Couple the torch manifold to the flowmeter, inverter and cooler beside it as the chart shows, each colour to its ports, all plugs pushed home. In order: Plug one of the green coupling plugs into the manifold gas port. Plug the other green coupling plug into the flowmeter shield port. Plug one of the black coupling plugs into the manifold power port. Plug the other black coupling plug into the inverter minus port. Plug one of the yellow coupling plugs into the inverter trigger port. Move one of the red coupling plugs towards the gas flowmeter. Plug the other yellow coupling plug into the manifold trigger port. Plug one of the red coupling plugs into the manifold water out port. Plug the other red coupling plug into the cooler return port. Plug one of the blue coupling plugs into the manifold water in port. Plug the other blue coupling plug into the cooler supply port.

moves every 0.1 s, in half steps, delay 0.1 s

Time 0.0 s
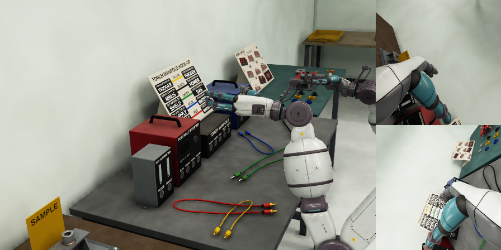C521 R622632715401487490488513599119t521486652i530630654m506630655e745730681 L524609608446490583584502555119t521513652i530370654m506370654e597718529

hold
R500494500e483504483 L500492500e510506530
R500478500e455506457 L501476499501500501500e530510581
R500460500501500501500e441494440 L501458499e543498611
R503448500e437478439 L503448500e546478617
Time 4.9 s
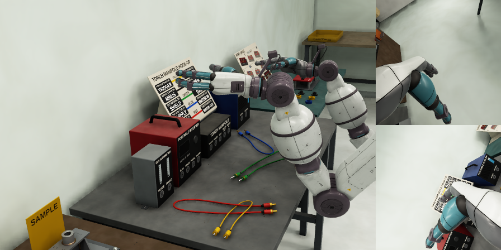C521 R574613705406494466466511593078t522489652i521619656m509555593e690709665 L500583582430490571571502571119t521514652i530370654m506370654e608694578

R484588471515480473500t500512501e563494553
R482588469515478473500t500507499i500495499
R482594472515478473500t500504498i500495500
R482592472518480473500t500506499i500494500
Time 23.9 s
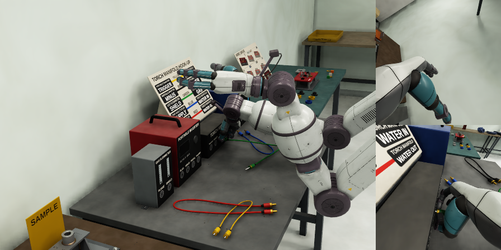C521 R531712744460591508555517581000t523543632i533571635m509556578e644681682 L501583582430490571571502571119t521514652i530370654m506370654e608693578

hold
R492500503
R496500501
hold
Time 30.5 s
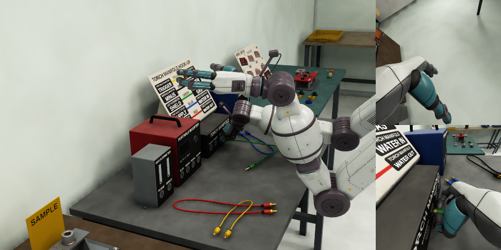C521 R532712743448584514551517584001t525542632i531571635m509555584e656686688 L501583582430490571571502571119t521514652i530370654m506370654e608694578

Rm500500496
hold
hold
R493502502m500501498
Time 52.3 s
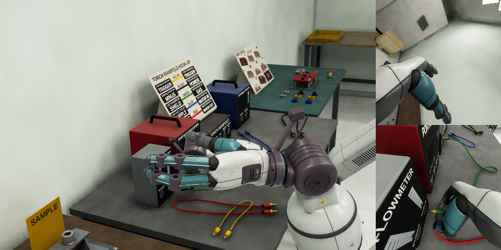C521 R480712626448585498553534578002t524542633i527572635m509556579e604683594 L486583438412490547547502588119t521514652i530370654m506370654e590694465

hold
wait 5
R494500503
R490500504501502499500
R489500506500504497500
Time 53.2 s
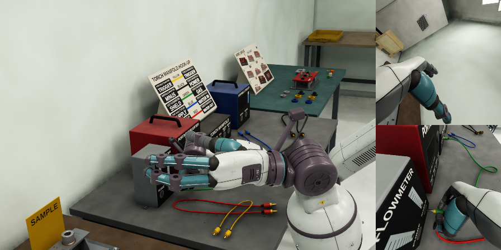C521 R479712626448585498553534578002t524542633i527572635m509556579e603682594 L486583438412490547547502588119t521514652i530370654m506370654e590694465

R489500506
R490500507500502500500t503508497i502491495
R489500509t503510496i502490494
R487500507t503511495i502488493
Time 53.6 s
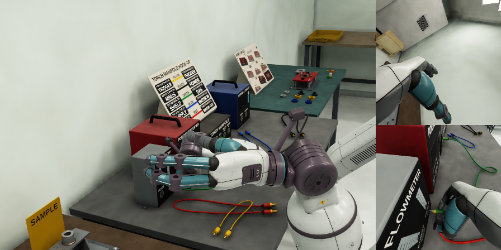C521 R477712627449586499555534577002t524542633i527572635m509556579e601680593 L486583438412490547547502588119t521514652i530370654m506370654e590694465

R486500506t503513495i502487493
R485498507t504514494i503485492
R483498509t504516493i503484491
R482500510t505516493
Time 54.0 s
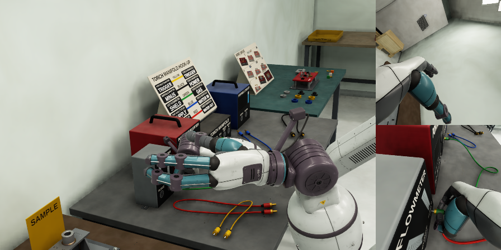C521 R476712628449586499555534576001t522542632i527572635m509556579e599679593 L486583438412490547547502588119t521514652i530370654m506370654e590694465

R482500510
R482498507t506515493
R482498507
Rt505515493
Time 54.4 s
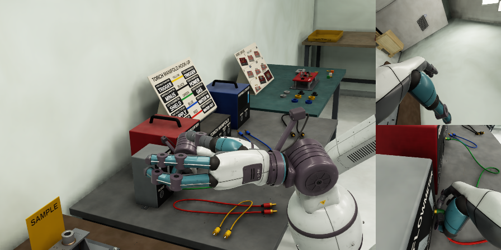C521 R473712629449586499555534576000t521543632i532571635m509556579e597677593 L486583438412490547547502588119t521514652i530370654m506370654e589694465

hold
hold
R496500501t503508497i498491496e503496508
R503500500t501500500i500499500
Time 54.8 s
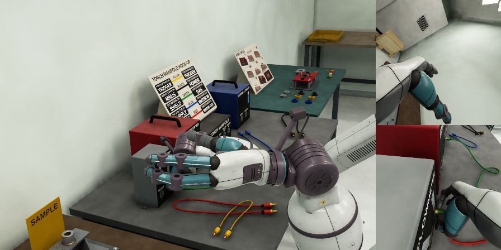C521 R473712630449586499556534576000t520544632i532571635m509556579e596676593 L486583438412490547547502588119t521514652i530370654m506370654e589694465

R504502499t501499500i501500500
Rt501499500i501501500
Rt500499500
R501500501t500499500i499502500m500500501
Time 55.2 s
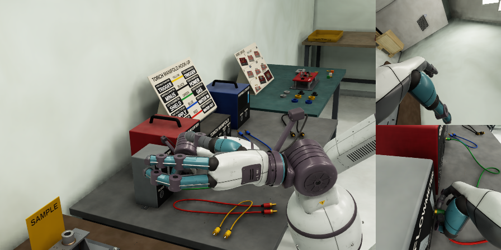C521 R473712629449586499555534576002t521542633i532573636m509556579e598677594 L486583438412490547547502588119t521514652i530370654m506370654e590694465

R506488503t501495500i500506499m500499502
R513474501t502491501i497510499m500499507
R528460494506502503500t503492501i496508500m500498509
R542456485511504505500t502497500i497504500m500499509
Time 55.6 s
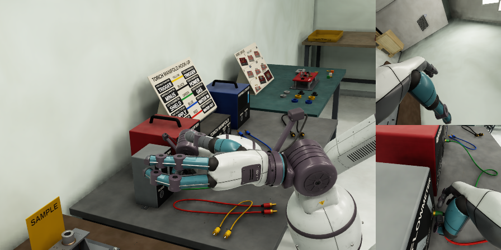C521 R476707629448586501555533577014t522534633i530582635m509555585e600679595 L486583438412490547547502588119t521514652i530370654m506370654e590694465

R556458471516504507500t501501500i497500500m500500507
R562462462516504507500t501502500
R557472461514504505500i498499500e545534502
R546482467510504504500i499500500m500500501e535524504
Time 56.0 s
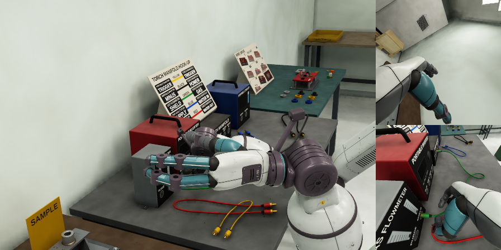C521 R487699624444582510556528578013t524535633i527582635m509554592e608685595 L486583438412490547547502588119t521514652i530370654m506370654e590694465

R527492481506502503500
hold
hold
hold
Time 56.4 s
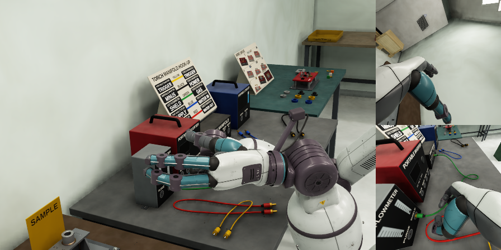C521 R492697621443581514556526579013t524535633i526582635m509554592e613689596 L486583438412490547547502588119t521514652i530370654m506370654e590694465

hold
B500498499
B500494497
B501490494
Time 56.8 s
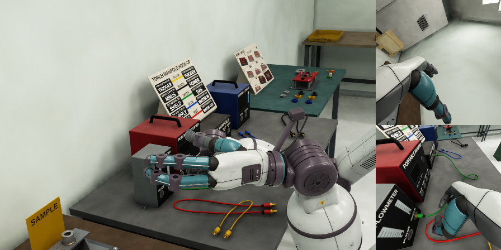C521 R493697622443581515557526578013t524535633i526582635m509554592e614689597 L486583439412490547547502588119t521514652i530370654m506370654e590694467

B501485491
B502481489
B502478488
B502475486
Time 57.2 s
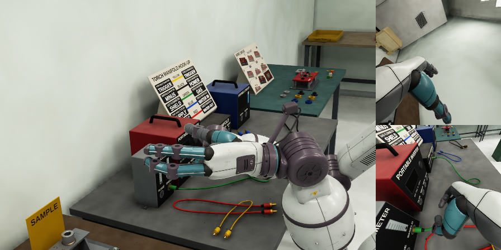C521 R497697635444581516559526577013t524535633i526582635m509554592e617689606 L485583453414490550550502586119t521514652i530370654m506370654e589694477

B502472484
B502469482
B502466481
B502465480
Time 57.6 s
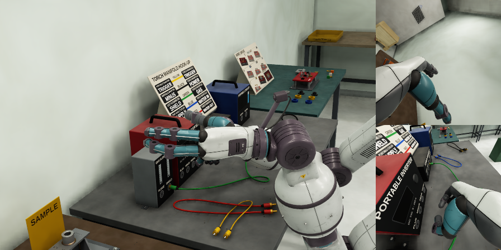C521 R506697658445581519563526573013t524535633i526582635m509554592e625689622 L484583476417490555555502584119t521514652i530370654m506370654e590694495

B502464479
B502462478
B502462478
B502462478
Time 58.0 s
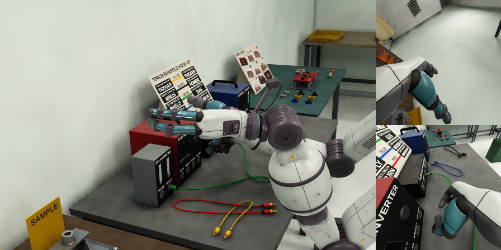C521 R518697681446581522567526570013t524535633i526582635m509554592e632689637 L485583502420490559559502580119t521514652i530370654m506370654e591694511

R500500500 B503463478
B503463479
B502465480
B502467481
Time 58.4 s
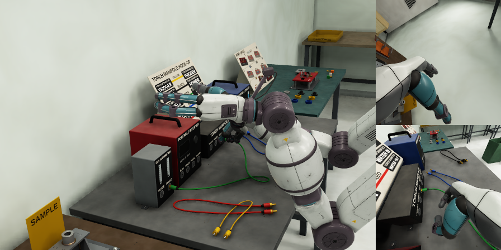C521 R533697710447581526572526565013t524535633i526582635m509554592e646689659 L488583534424490565565502576119t521514652i530370654m506370654e595694538

B502469482
B502472484
B502475486
B501479488
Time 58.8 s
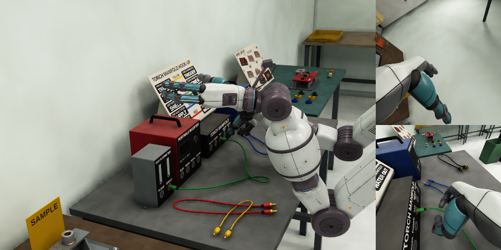C521 R545697727449581528575526561013t524535633i526582635m509554592e654689670 L491583553427490568568502573119t521514652i530370654m506370654e598694551

B501483490
B501486492
B501490494
B501494497
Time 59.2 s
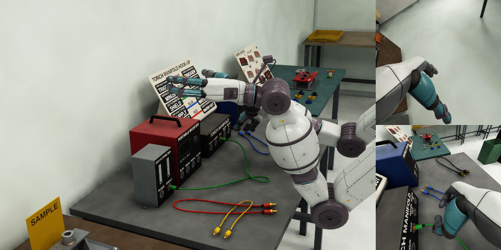C521 R552697738449581530576526559013t524535633i526582635m509554592e660689679 L494583565429490570570502571119t521514652i530370654m506370654e601694561

hold
hold
hold
hold
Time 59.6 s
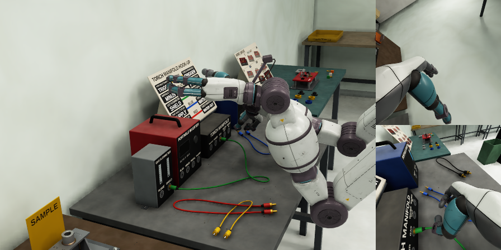C521 R552697739450581530577526559013t524535633i526582635m509554592e661689680 L494583567430490570571502571119t521514652i530370654m506370654e601694563

hold
hold
hold
hold
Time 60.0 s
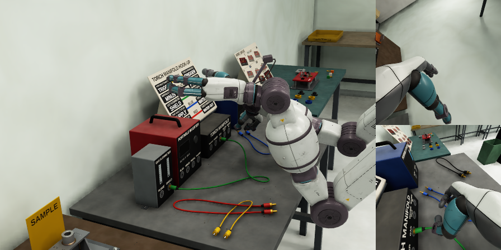C521 R553697739450581530577526559013t524535633i526582635m509554592e661689680 L494583567430490570571502571119t521514652i530370654m506370654e601694563

hold
hold
R506496506500492500500t500496500i499503500
R514494511501484499500t500493500i499507500
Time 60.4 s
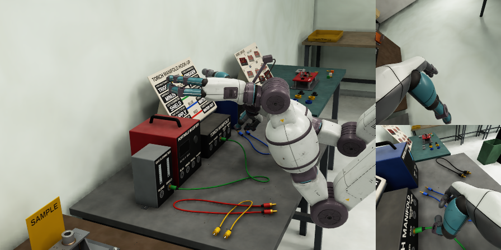C521 R553697740449581529575526561013t524534633i526582635m509554592e662689681 L494583567430490570571502571119t521514652i530370654m506370654e601694563

R527490518501476499500t500490502i499509500
R533486523503468500500t499489505i498510505
R537484528504464499500t497489510i498507508
R539486529504464499500t496490513i497510514e579496545
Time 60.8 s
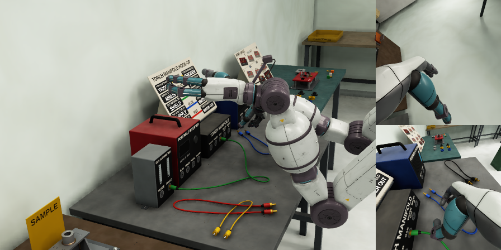C521 R558695743445581521563524574030t524523637i524593638m509554592e671690685 L494583567430490571571502571119t521514652i530370654m506370654e601694563

R537488530503464500500t498491514i498509515e581492545
R537490530503464500500t501496509i499507510
R540488533504464501500t503499504
R542490535503464503500t502500501
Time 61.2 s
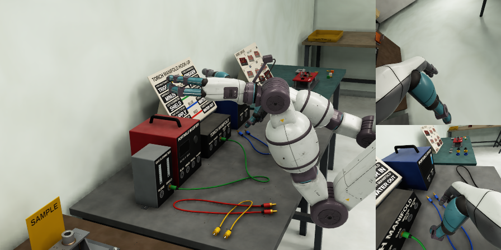C521 R566692749442581508542520589046t522513652i521604654m509554592e687688695 L494583567430490571571502571119t521514652i530370654m506370654e601694563

R542492535501464501500t500499501
R542494535503464500500t500498501
R542494537504464501500t499498500e583470538
R542496537503464503500t499499500e584466537
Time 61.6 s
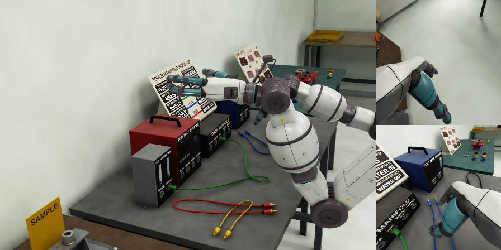C521 R575691756442581495516518597046t523512653i522604654m509554592e704684702 L494583567430490571571502571119t521514652i530370654m506370654e601694563

R543496536503464503500
R542496537503464503500
R542500537501464504500
R542502537501464504500
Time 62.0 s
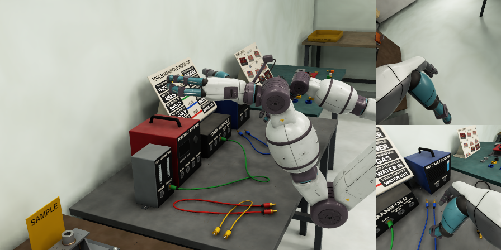C521 R585690764445581479486515598047t522511653i522604654m509554592e724675711 L494583567430490571571502571119t521514652i530370654m506370654e601694563

R542502537503464503500
R542502535503464503500
R542506535501464504500
R539508535501466504500
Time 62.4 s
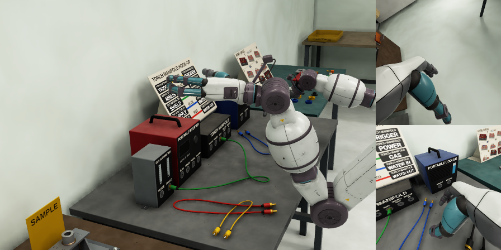C521 R593690770450581469463513592047t522511653i522604654m509554592e732668715 L494583567430490571571502571119t521514652i530370654m506370654e601694563

R539508535501466504500
R539508532500464503500
R536510529500464503500
R534512528501466504500
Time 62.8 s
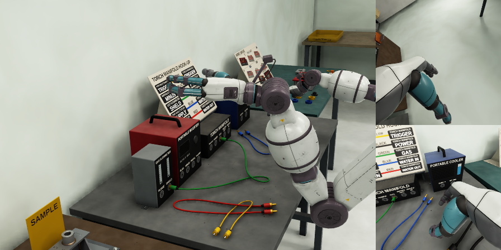C521 R602692776459580457439511579047t522511653i522604654m509554592e737661718 L494583567430490571571502571119t521514652i530370654m506370654e601694563

R533514526501466504500
R530514523501464504500
R529516519500464503500
R529518516500464503500
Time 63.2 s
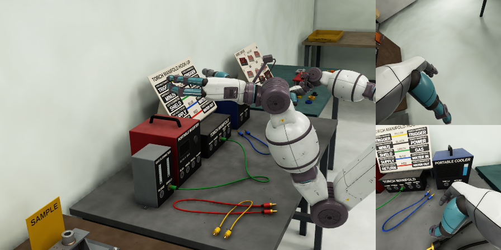C521 R610696781470580447418507557047t522511653i522604654m509554592e732660720 L494583567430490570571502571119t521514652i530370654m506370654e601694563

R527520515500464503500
R526522514500466503500
R521522509500466503500
R520522505500464503500
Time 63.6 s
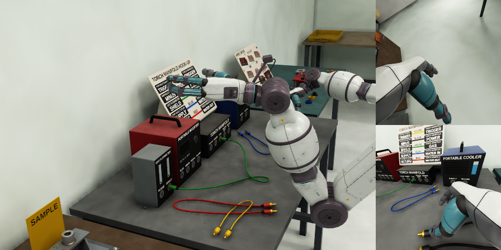C521 R616700784482579441406504534047t522511653i522604654m509554592e722659723 L494583567430490570571502571119t521514652i530370654m506370654e601694563

R517524503501466501500
R516524501501470501500
R515528495500480500500
R513528493
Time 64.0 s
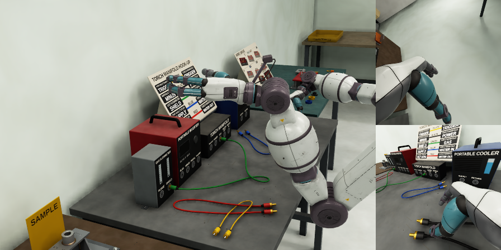C521 R619705784493579439401502514047t522511653i522604654m509554592e714657725 L494583567430490570571502571119t521514652i530370654m506370654e601694563

R508518494
R504504499500498500500
hold
hold
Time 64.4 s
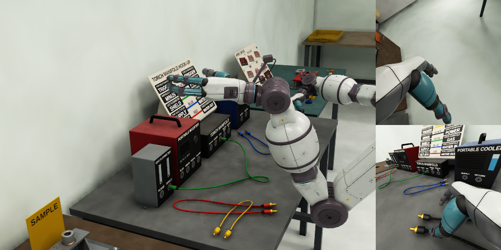C521 R621708782494579438401502512047t522511653i522604654m509554592e713658724 L494583567430490570571502571119t521514652i530370654m506370654e601694563

hold
hold
R491500486
R481500471497496500500
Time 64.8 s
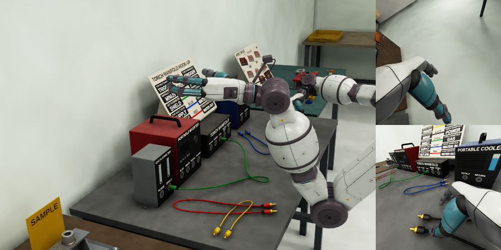C521 R621708782495579438401502512047t522511653i522604654m509554592e713658724 L494583567430490570571502571119t521514652i530370654m506370654e601694563

R475506459497494500500
R472510457497492500500
R475524462494492500500
R480534472494492500500
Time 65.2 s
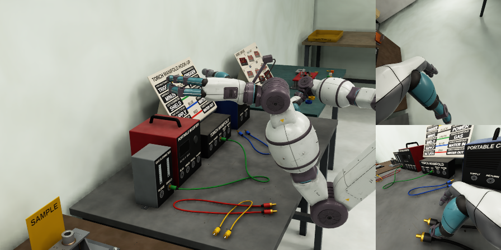C521 R616709773498577437400503507047t522511653i522604654m509554592e713661722 L494583567430490570571502571119t521514652i530370654m506370654e601694563

R490534485496494501500
R496526493497496500500
R504516499
R511504500
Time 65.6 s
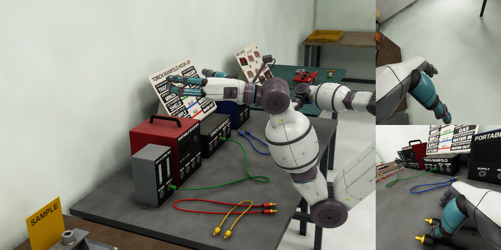C521 R614716770500575434400503503047t522512653i522604654m509554592e707663721 L494583567430490570571502571119t521514652i530370654m506370654e601694563

R523502500
R528500499e528496502
R531500499i499499500e531494502
R528498499e527498501
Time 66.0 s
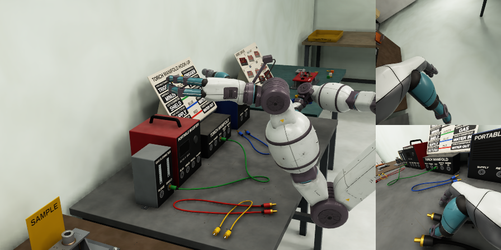C521 R618716770500576435400503503047t522512653i522605654m509554592e711663721 L494583567430490570571502571119t521514652i530370654m506370654e601694563

R517496500e516500501
R503492500e503498503
Re497498503
hold
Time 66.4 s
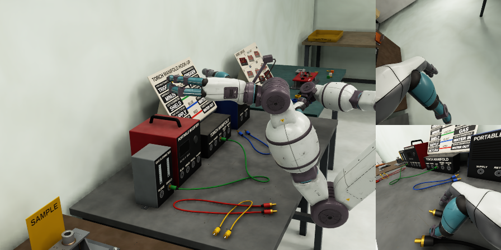C521 R621715770500576435400503503047t522512653i521604654m509554592e715663721 L494583567430490570571502571119t521514652i530370654m506370654e601693563

hold
hold
R499498499t500501499i500498497
R497500494t500504494i501495492
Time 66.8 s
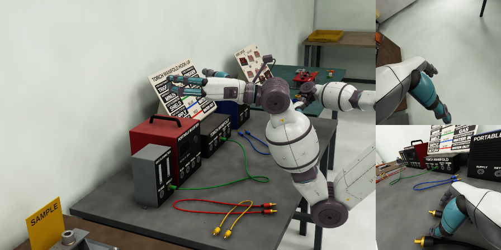C521 R621715770500576434400503503047t522512653i521604654m509554592e715663721 L494583567430490570571502571119t521514652i530370654m506370654e601693563

R496500493t501509486i502492486
R497500494t502510482i503492484
R496500496t502508486i503491489
R497500494t501508493i502491495
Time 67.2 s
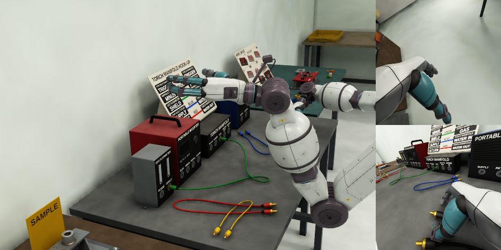C521 R620715769500576434400503503031t523523638i524593638m509554592e716663720 L494583567430490570571502571119t521514652i530370654m506370654e601693563

R496500493t500507498i500497499
R497502494t500502499i500497500
R497512497t500502500i500497500
R500524500t500499500
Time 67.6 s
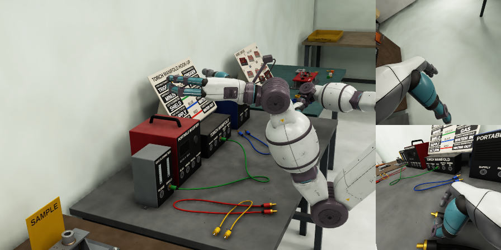C521 R620715768500576435400503503021t524529633i525587635m509554592e716664720 L494583567430490570571502571119t521514652i530370654m506370654e601693563

R500528500t500503500
R500526500t501503499i501497499
R500522500t500501500i500499500
R500516500i500499500
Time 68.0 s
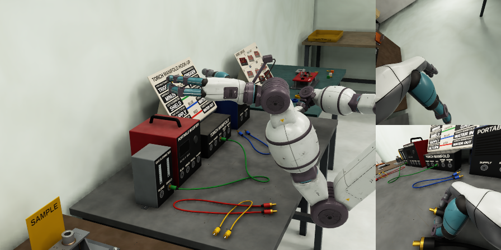C521 R620721768500575434400502503017t524531633i526583635m509554591e713665719 L494583567430490570571502571119t521514652i530370654m506370654e601693563

Rt500501500i500501500
Rm499500502
Ri500502501
Ri499502501m499500503
